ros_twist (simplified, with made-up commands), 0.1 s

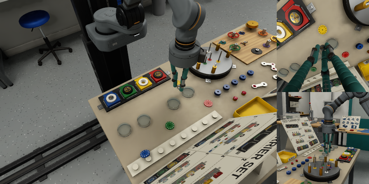R 550 79 54, 1 1 -100, -18 98 1, 22. Base. Camera 906 -279 616, -58 27 -77, 51 86 -8

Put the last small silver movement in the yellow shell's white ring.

twist: {linear: {x: -0.180, y: -0.144, z: 0.005}, angular: {x: 0.00, y: 0.00, z: 0.00}}
gripper: {position: 0.017}
cmd_vel: {linear: {x: 0.000, y: 0.000}, angular: {z: 0.00}}
